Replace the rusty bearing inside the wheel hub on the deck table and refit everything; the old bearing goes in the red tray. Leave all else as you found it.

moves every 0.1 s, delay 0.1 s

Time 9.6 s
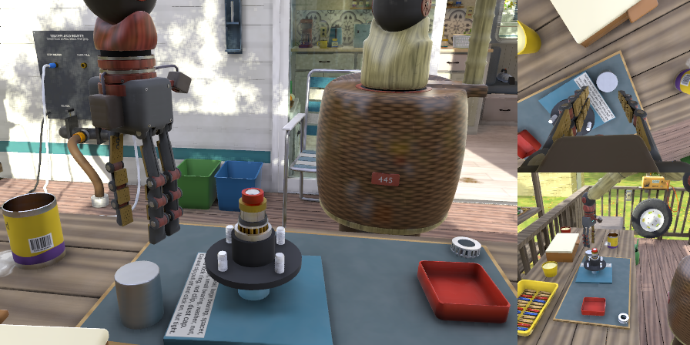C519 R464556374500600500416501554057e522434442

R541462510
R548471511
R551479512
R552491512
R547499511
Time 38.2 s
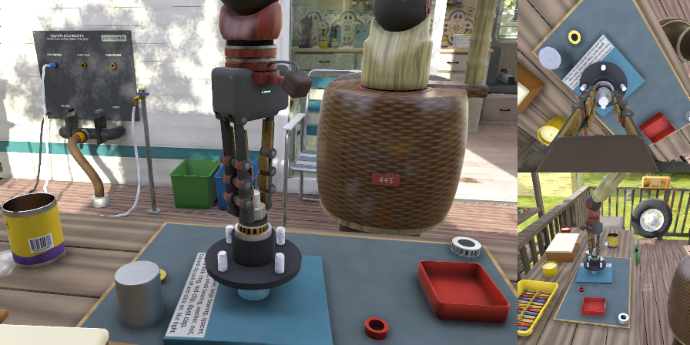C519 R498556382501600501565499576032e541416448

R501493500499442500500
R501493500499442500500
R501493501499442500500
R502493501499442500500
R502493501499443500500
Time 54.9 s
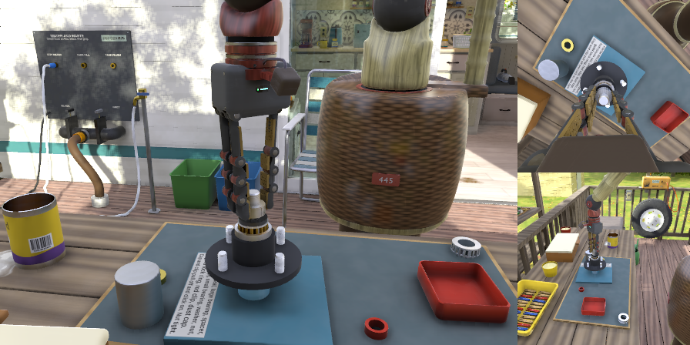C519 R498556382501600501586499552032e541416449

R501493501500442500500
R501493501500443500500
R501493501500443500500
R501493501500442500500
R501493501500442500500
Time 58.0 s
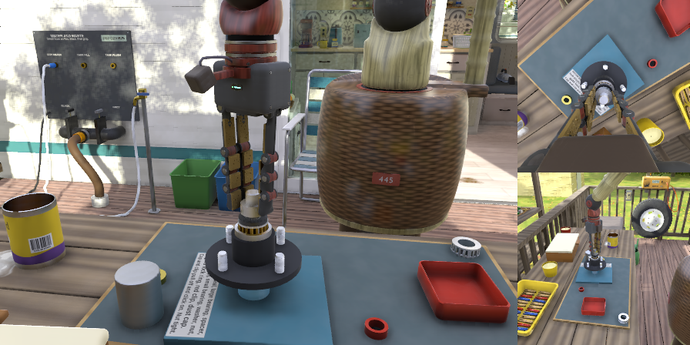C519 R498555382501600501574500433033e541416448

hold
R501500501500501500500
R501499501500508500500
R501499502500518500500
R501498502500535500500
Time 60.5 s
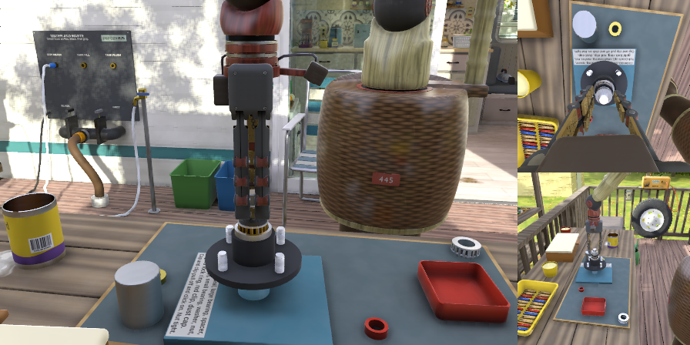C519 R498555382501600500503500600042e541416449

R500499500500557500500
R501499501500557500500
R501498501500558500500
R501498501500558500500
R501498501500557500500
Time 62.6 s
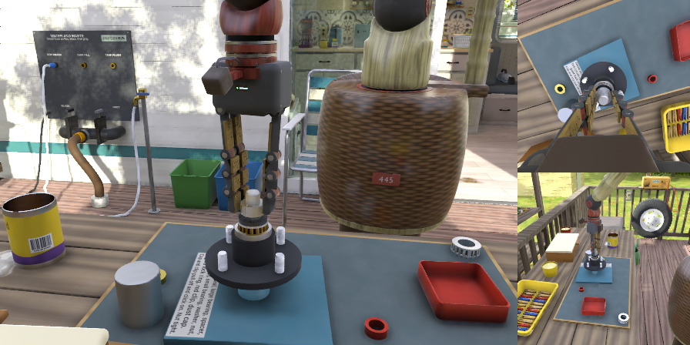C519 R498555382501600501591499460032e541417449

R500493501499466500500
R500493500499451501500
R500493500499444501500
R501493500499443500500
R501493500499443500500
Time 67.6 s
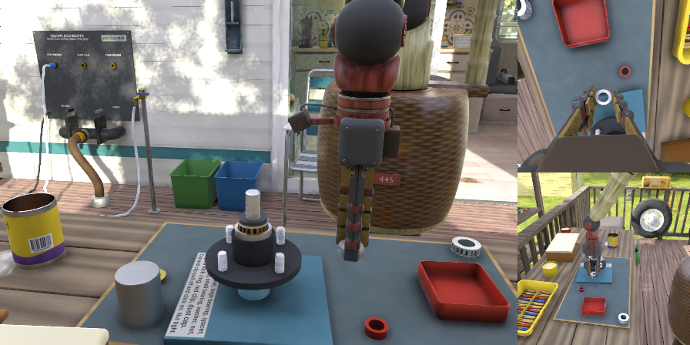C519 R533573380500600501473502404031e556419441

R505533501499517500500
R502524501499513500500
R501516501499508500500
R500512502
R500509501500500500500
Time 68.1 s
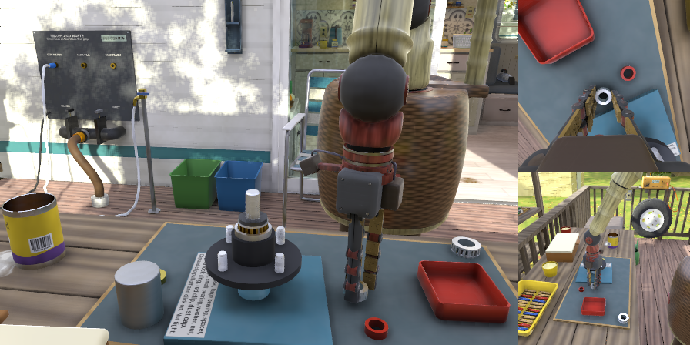C519 R536589380500600501451501413031e555430434

R499507501
R500504501
hold
hold
R500500501500500500513
R500498501
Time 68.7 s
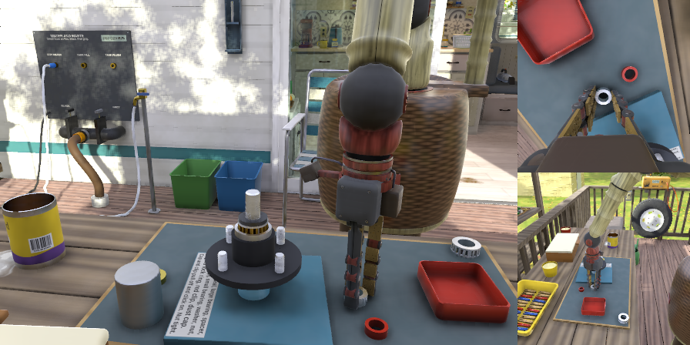C519 R536590380501600501451501413031e554432433

hold
hold
hold
hold
hold
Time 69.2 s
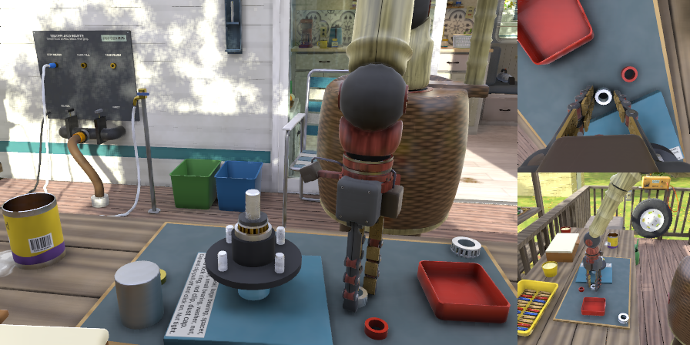C519 R536590380500600501451501413045e555432433

hold
hold
hold
R499498501
R498498501
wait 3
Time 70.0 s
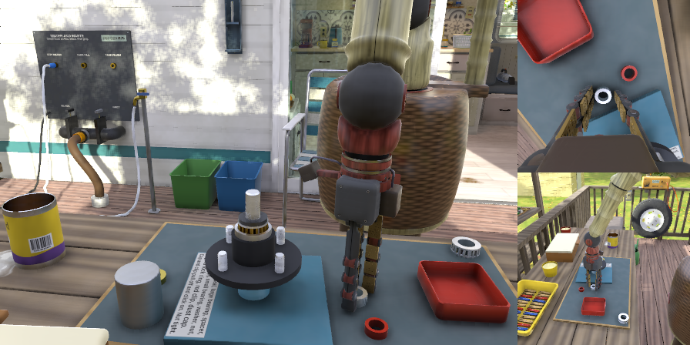C519 R535590380501600501451501413045e554432433

R500494502
R500487502500501500511
R500477501500505500500
R499470501500510500500
R497464501500514500500
R496460502500517499500
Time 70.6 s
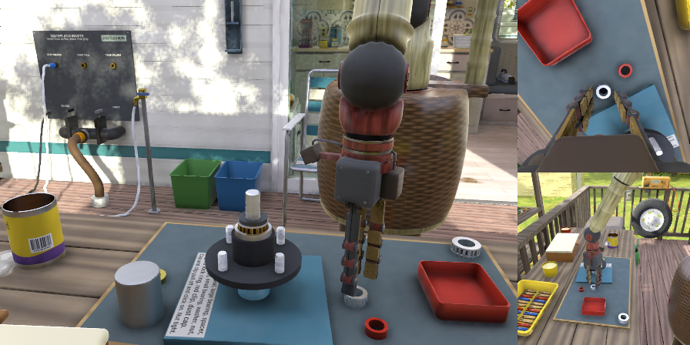C519 R535582380500600501445501417045e556426437

R493458501500518499500
R491458501500519500500
R488460502500519500500
R485461502500519500500
R481462502501518500500
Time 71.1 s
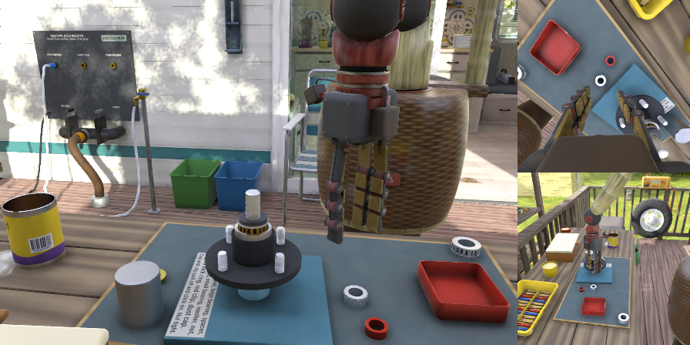C519 R531562381501600500421500439056e557414446

R477465503501518500500
R472468502500519500500
R469473503500519500500
R465478503501519500500
R463485503501518500500
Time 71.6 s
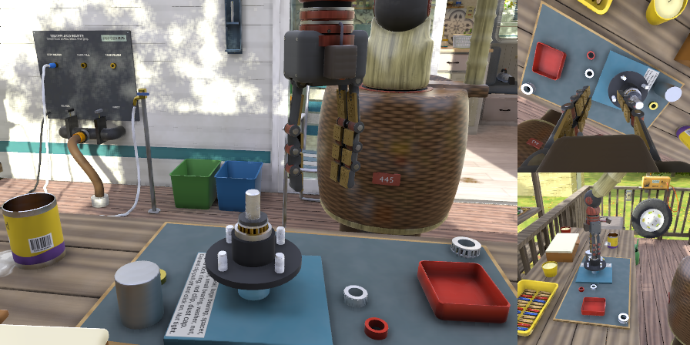C519 R519545381501600500405501469056e554407453

R462494503500518500500
R463502503500518500500
R471509504500516501500
R481514502500513501500
R492522501500508501500
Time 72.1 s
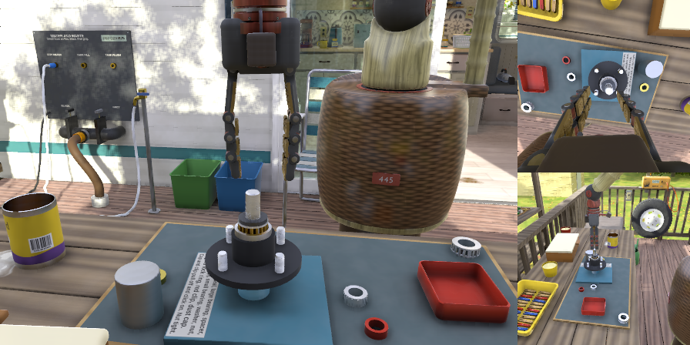C519 R500543382501600501400501501056e545411453

R498528501
R502531502
R502527501
R501520501
R501512501
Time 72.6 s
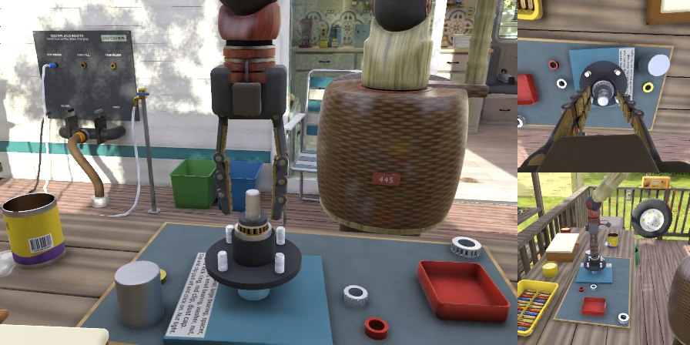C519 R498558382501600501400501508056e541418448

R501505501
hold
hold
R501498501500500500477
hold
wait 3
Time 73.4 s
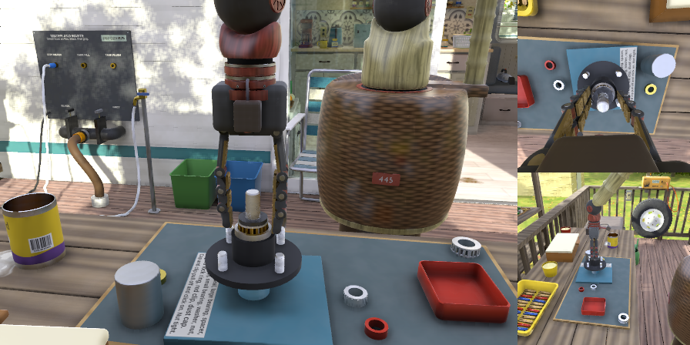C519 R498562382501600501400501508056e540420446

hold
hold
hold
hold
hold
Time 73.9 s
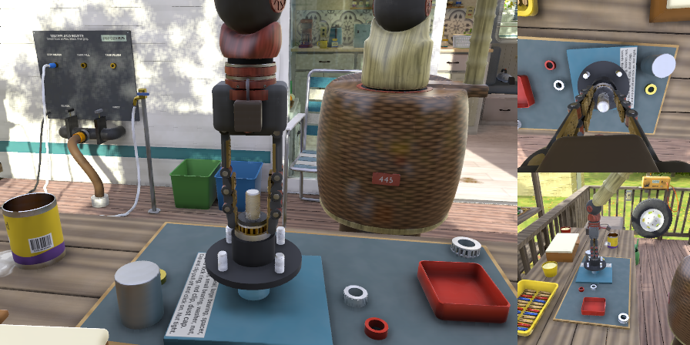C519 R498562382501600501400501508041e540420446

hold
hold
R500494501
R500490501
R500485500
R500483501
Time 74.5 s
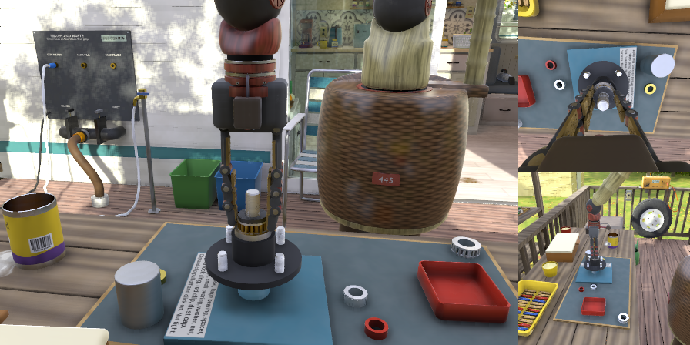C519 R498560382501600501400501508041e540419447

R500478501
R501471501
R501465501
R502464502
R502467508
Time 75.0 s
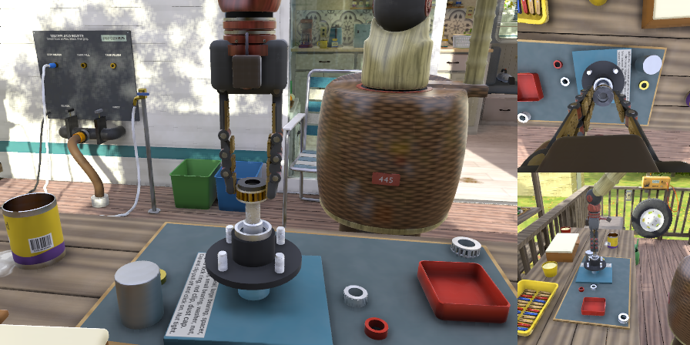C519 R497547383500600500400500508041e543413451

R503476516
R504491529
R506508540
R506523545
R505531543
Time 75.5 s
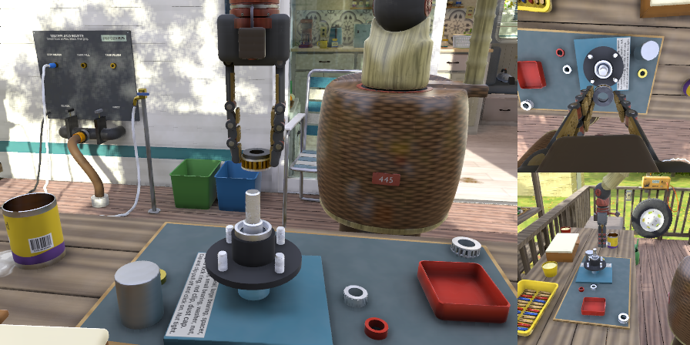C519 R499543396501600500400501508041e546406460

R506538538
R505541534
R505544529
R504546525
R503548520
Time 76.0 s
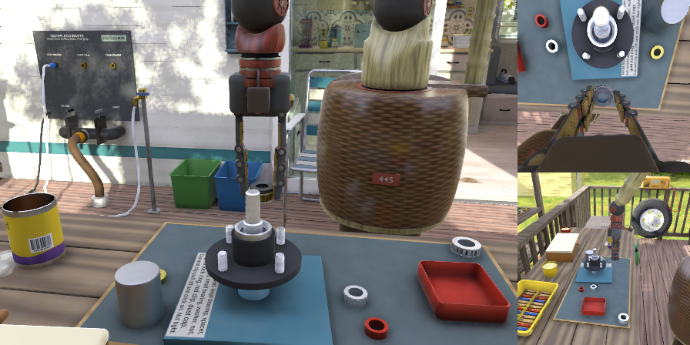C519 R501562412501600500400501508041e542410462

R503548514
R502540508
R501530504
R501518502
R502512502
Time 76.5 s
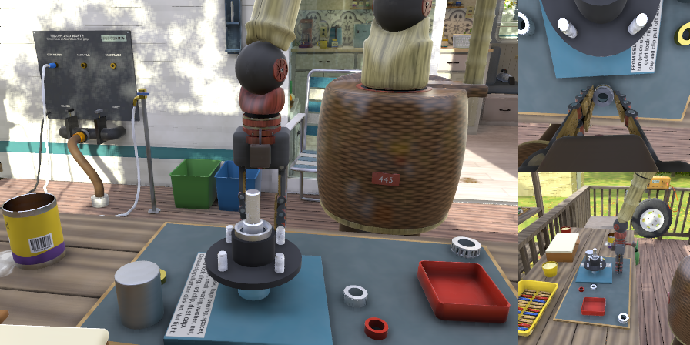C519 R502586419501600501400501508041e534423456

R501508501
R501507500
hold
R501503500
hold
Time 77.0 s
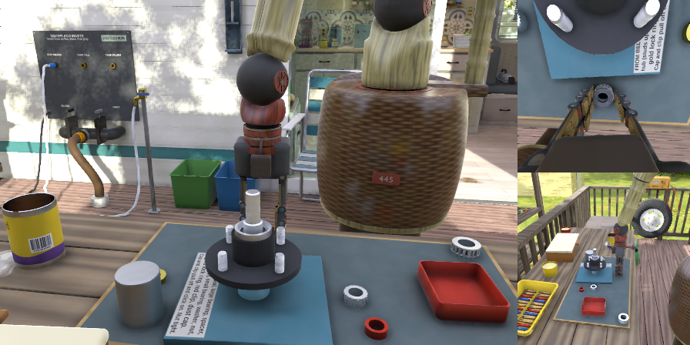C519 R502590419501600501400501508041e532426454

hold
R501501500500500500512
R501499500
hold
hold
R501497501
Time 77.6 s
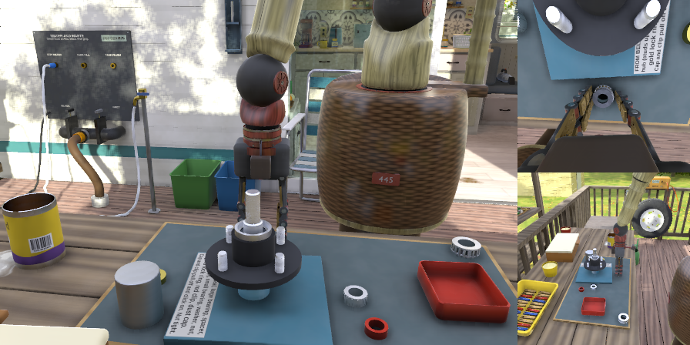C519 R502590419501600501400501508051e532427454

hold
hold
hold
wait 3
R502498501
hold
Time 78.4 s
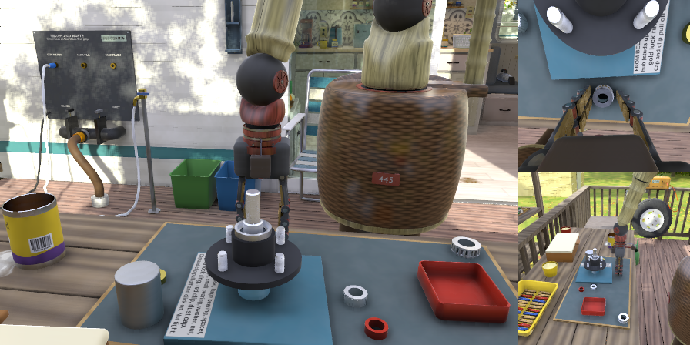C519 R502590419501600501400501508053e532426454

hold
hold
R501492500
R501482500500500500524
R501466497
R500454494
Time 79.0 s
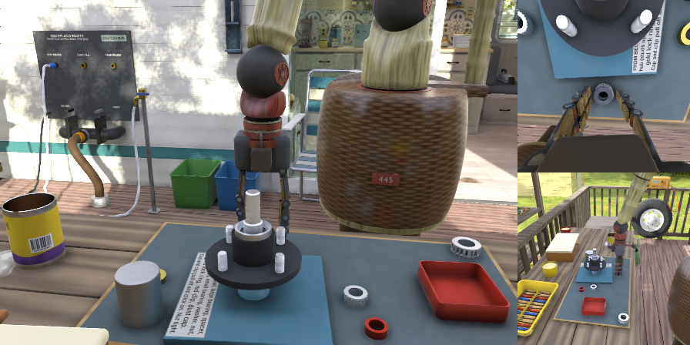C519 R502585419501600501400501508053e533424455

R499446486
R499446480500500500500
R498448472
R497452467
R496455463
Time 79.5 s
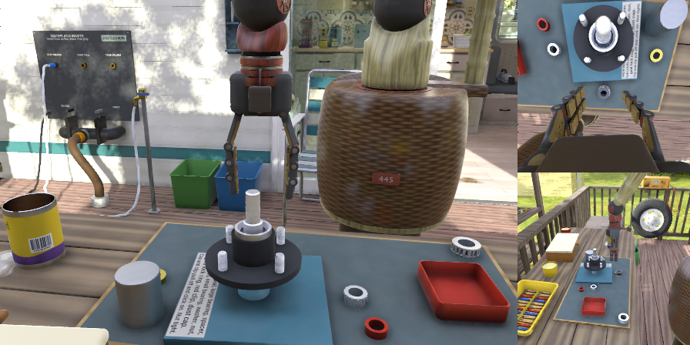C519 R501559409500600500400500508077e542410461

R496459460
R496466457
R496476457
R496494465
R498511477
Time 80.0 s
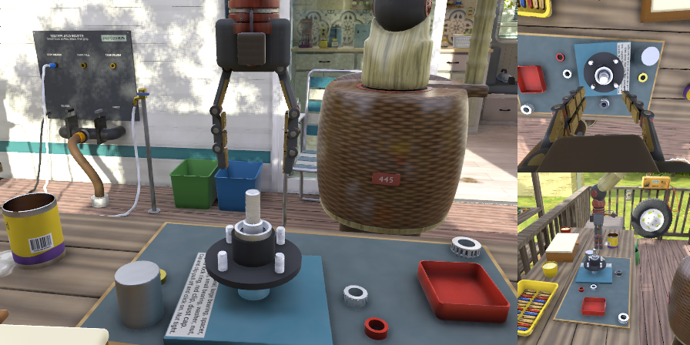C519 R499543389501600501400500508077e545408456

R499527490
R499535498
R500539502
R500539502
R500534501
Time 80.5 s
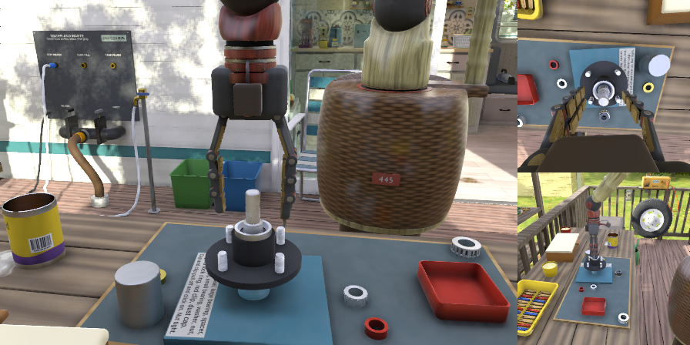C519 R498559382501600501400501508077e541418448

R501529501
R501520501
R501513502
R501504501
R501500501
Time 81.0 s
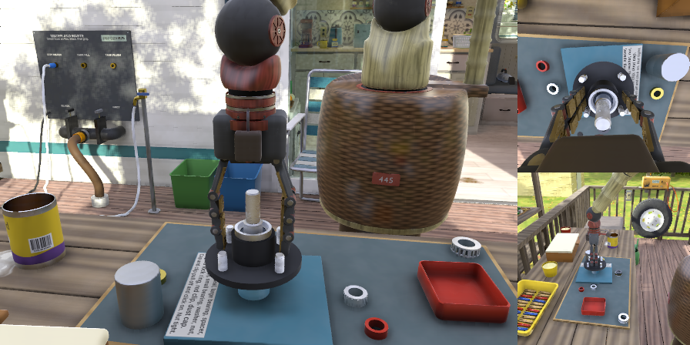C519 R498571382501600501400501508077e538426443

hold
R501499501500500500473
hold
hold
hold
hold
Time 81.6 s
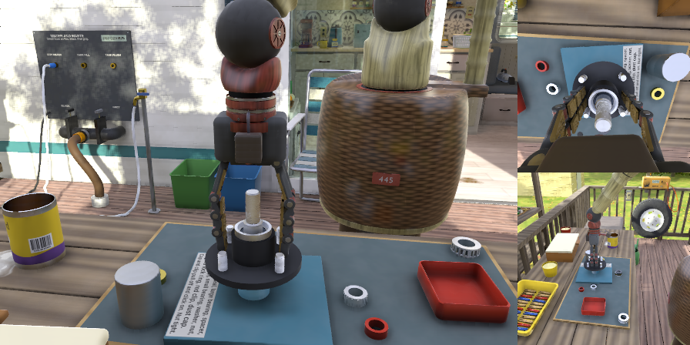C519 R498571382501600501400501508072e538426443

Re496497493
Re496497493
hold
hold
hold
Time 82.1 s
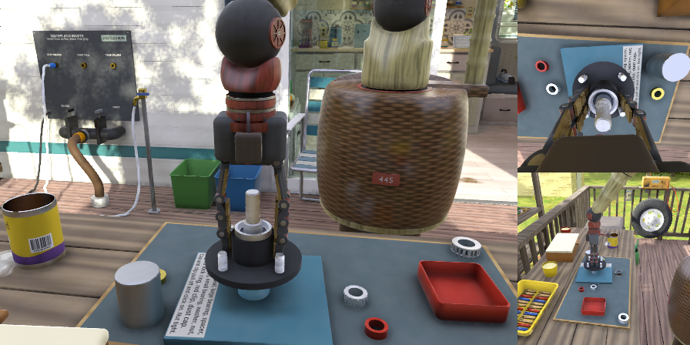C519 R498571382501600501400501508060e537425442

R501494501
R501489501
R501484501
R501478501
R500468500
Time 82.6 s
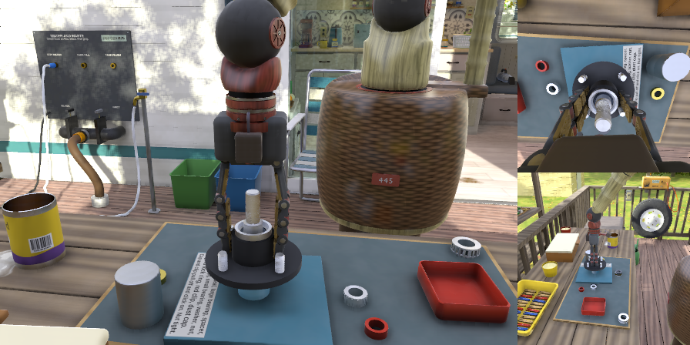C519 R498571383501600501400501508060e537424443

R500458500
R500451500
R500447499
R500448499
R499449497
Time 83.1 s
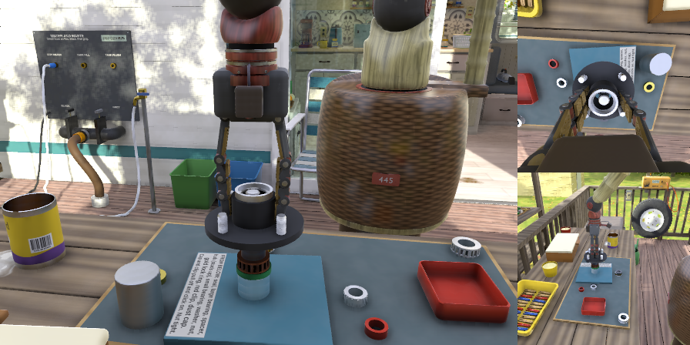C519 R498555383501600501400501508060e541415449

R500453499
R502454500
R508460504
R518471511
R530487518
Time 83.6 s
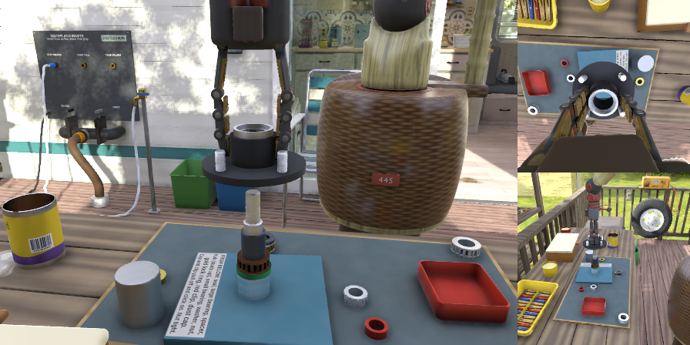C519 R499534383501600501400501508060e547405456

R541501524
R546513527
R544518527
R542522525
R540525525
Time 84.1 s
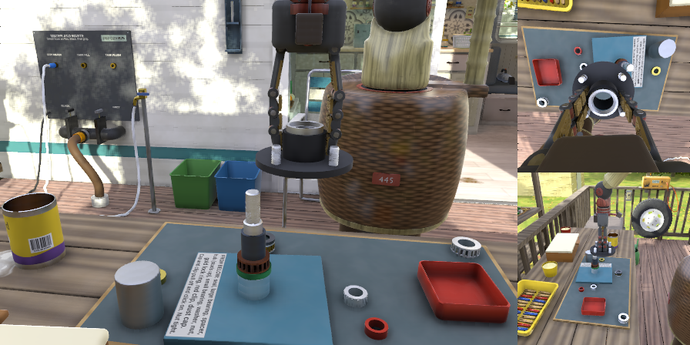C519 R518539395500600500400500508060e556399464

R539528524
R537530523500499499500
R535533522
R531536520e503513481
R527540517e500518475
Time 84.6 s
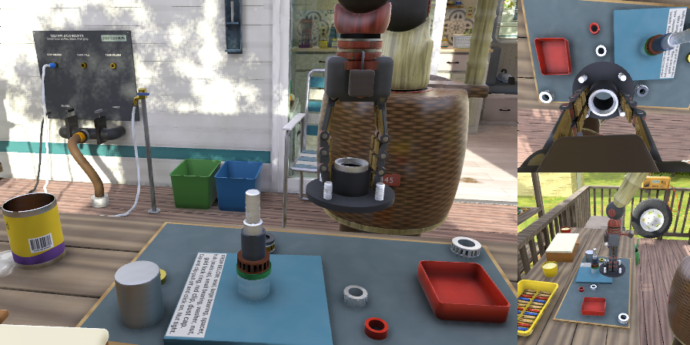C519 R538557407500600500400500507060e562401462

R522541514e496527470
R514535510
R506526507
R501514503
R500508503
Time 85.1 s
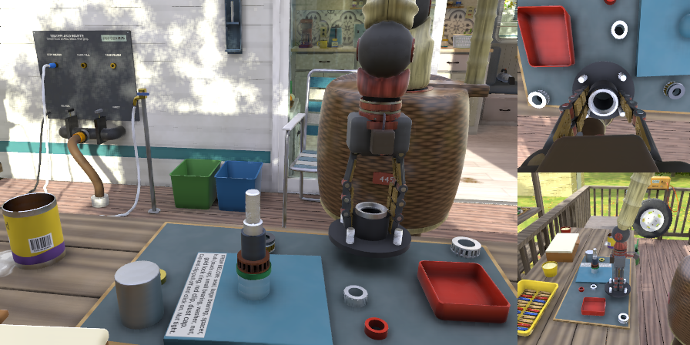C519 R548578413500600500400500507060e561412450

R500504500
R500503501
R500499501
hold
hold
